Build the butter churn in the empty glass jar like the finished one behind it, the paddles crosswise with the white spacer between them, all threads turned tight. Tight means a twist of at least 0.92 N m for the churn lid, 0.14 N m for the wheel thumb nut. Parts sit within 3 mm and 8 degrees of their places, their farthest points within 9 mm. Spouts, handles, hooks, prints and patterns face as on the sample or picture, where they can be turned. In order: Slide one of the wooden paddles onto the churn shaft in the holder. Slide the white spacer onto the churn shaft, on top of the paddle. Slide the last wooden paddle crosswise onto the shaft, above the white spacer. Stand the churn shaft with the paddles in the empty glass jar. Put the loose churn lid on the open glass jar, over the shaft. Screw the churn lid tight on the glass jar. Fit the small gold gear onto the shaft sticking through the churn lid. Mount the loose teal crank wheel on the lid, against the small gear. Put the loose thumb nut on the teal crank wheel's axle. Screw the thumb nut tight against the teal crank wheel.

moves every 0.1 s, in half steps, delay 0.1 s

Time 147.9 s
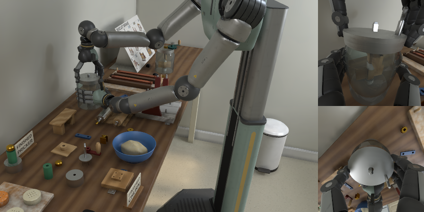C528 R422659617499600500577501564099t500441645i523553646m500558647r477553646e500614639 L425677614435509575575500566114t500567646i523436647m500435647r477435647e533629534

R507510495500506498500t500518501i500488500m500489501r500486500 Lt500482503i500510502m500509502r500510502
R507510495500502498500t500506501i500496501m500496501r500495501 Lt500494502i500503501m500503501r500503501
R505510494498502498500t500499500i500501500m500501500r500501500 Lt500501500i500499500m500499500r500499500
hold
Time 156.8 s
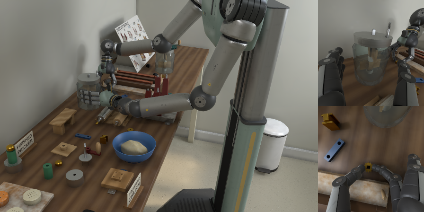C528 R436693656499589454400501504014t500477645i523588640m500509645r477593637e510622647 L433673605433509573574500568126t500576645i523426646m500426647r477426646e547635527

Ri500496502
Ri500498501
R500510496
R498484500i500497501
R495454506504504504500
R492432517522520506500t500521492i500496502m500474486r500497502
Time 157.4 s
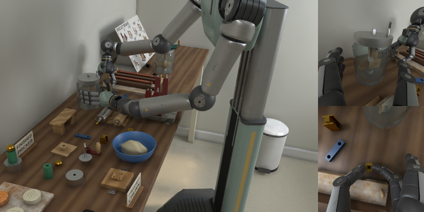C528 R435691657498589454400500505013t500479645i523584642m500510645r477590639e509622646 L433673606433509573574500568126t500576645i523426646m500426647r477426646e547636527

R494426524538536506500t500518493i500496502m500477488
R492424525541544508500t500520492i500496502m500474486
R487426529541544508500t500522491m500471483
R485428527541544508500t500523490m500470482
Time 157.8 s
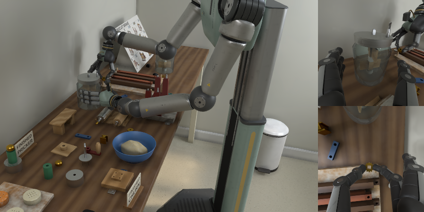C528 R433676663485597481405491530013t500479645i523579645m500510645r477588641e516626637 L433673605433509573574500568126t500576645i523426646m500426647r477426646e548636527

R484428521541544508500i500498500
R489430505537544510500i500499500r500501499
R495430487529544511500
R501430472506542521500r500500499
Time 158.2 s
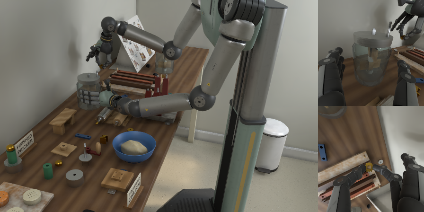C528 R429660668478596517421473555013t500479645i523577645m500510645r477588641e524630649 L433673606433509573574500568126t500576645i523426646m500426647r477426646e548636527

R504430458481540530500t500521492m500473485r500497502
R509430443471538535500t500518494i500499500m500477488r500495503e521512444
R513432429468538537500t500520492m500474485r500494503e529512450
R513438423469538535500t500522491i500500501m500471483r500498501e537514473
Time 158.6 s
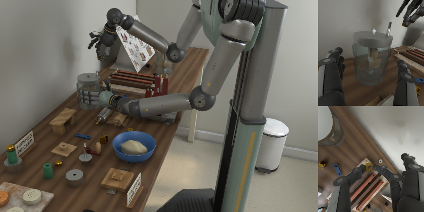C528 R430645657462592513449467579013t500479645i523577645m500510645r477585642e528632645 L433673606433509573574500568126t500576645i523426646m500426647r477426646e548636527

R511444421471540535500t500523490i500501500m500470482r500498501e538514504
R507460426471540535500r500497501e538512546
R505476424471542531500r500497501e524504589
R502494414475548514500e475484590
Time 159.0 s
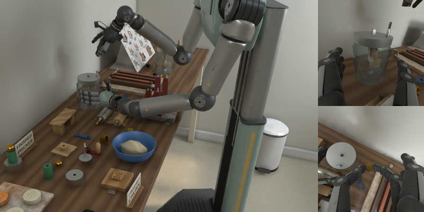C528 R431634640442581509484478596013t500479645i523577645m500510645r477581644e537635646 L433673605433509573574500568126t500576645i523426646m500426647r477426646e548636527

R497512407478552496500r500497501
R489530407479554488500
R485540408481554486500
R489538425485546489500
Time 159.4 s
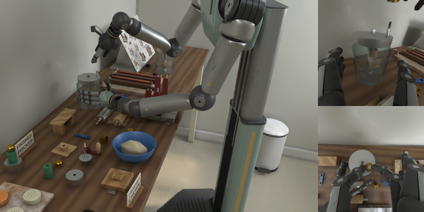C528 R429638621448584517523494597013t500479645i523577645m500510645r477578645e525630658 L433673606433509573574500568126t500576645i523426646m500426647r477426646e547636527

R493530441487536493500
R499516468492520495500
Rt500521492m500473485
Rt500514495i500499500m500481491r500499501
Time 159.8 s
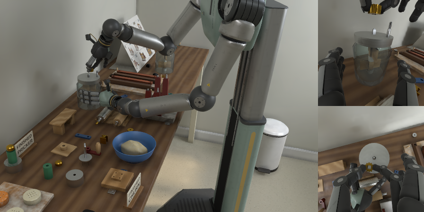C528 R427644610458588522544499590013t500479645i523577645m500510645r477578645e516626652 L433673605433509573574500568126t500576645i523426646m500426647r477426646e548636527

Rt500511497m500486494
Rr500499500
Rt500511496i500501500
R502500498t500512496
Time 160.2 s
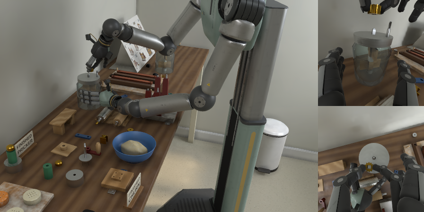C528 R427644610458588521544499590014t500479646i523576645m500511646r477576646e516626652 L433673606433509573574500568126t500576645i523426646m500426647r477426646e548636527

R500500498
hold
hold
hold
R493506515498488500500
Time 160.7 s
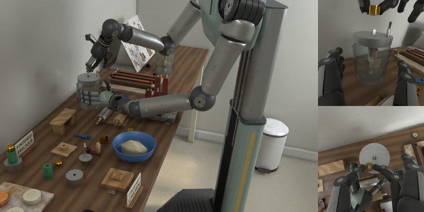C528 R427644610458588521544499590014t500479646i523578645m500511646r477576645e516626651 L433673606433509573574500568126t500576645i523426646m500426647r477426646e548636527

R483516533498478500500
R485522533498478500500
R490520523498484500500
R495512512500490500500
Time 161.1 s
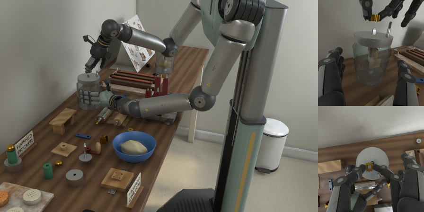C528 R424646614456588516534500594014t500479646i523578645m500511646r477576645e520628652 L433673605433509573574500568126t500576645i523426646m500426647r477426646e548636527

R500502502
hold
hold
hold
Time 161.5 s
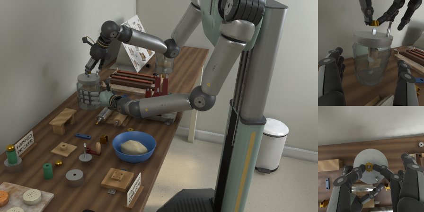C528 R423649616455589513528500596014t500479646i523578645m500511646r477576645e522629652 L433673606433509573574500568126t500576645i523426646m500426647r477426646e548636527

hold
R502498502
hold
R504498500
hold
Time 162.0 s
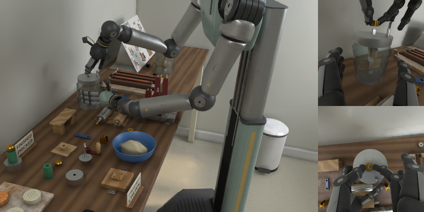C528 R423649617455588513528500596014t500479646i523578645m500511646r477576645e522629652 L433673606433509573574500568126t500576645i523426646m500426647r477426646e548636527

hold
hold
R502502500
R502506500
R502510498
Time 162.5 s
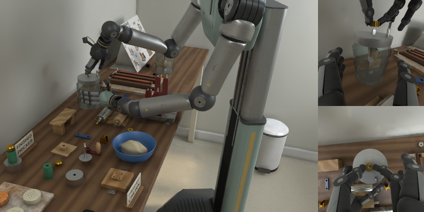C528 R423649617455588513528500596014t500479646i523578645m500511646r477576645e522629652 L433673606433509573574500568126t500576645i523426646m500426647r477426646e548636527

R502510498
hold
hold
hold
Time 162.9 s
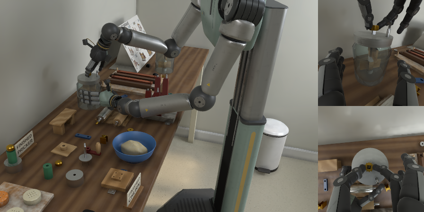C528 R423651617455588513528500596014t500479646i523578645m500511646r477576645e522629653 L433673606433509573574500568126t500576645i523426646m500426647r477426646e548636527

hold
R502504500
R502508500
R502510500
R502508498
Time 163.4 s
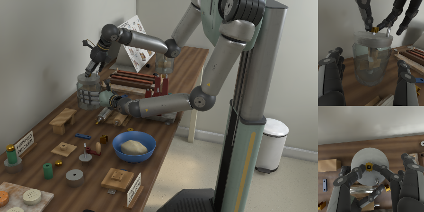C528 R423652617455588513528500596014t500479646i523578645m500511646r477576645e522629653 L433673606433509573574500568126t500576645i523426646m500426647r477426646e548636527

R502504498
hold
Rm500485493r500501500
hold
Rt500509497m500488495
R502500500502500500500t500503499m500496498r500499500
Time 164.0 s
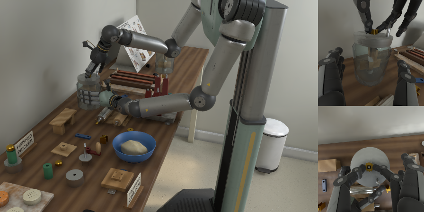C528 R423654617455588513528501596014t500479645i523578645m500511646r477577645e523629654 L433673606433509573574500568126t500576645i523426646m500426647r477426646e548636527

Rt500499500m500501500
hold
Rt500499500
Rt500498500m500500499
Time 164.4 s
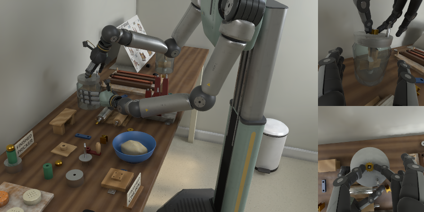C528 R423654617455588513528500596017t500478645i523578645m500513646r477576645e522629654 L433673606433509573574500568126t500576645i523426646m500426647r477426646e548636527

Rt500496500i500503499m500503500r500504499
Rt500492500i500510495m500510500r500510495
Rt500489500i500514492m500513500r500517491
Rt500489500i500514492m500509500r500517490
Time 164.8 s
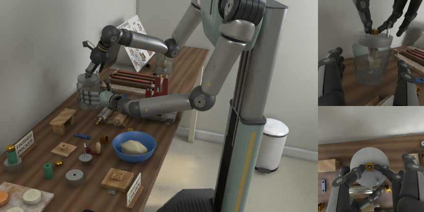C528 R423654617455588513528500596022t500477645i523581644m500516646r477580644e522629654 L433673606433509573574500568126t500576645i523426646m500426647r477426646e548636527

Ri500513491r500515490
Rt500494500i500511491r500510492
Ri500506495r500507494
hold
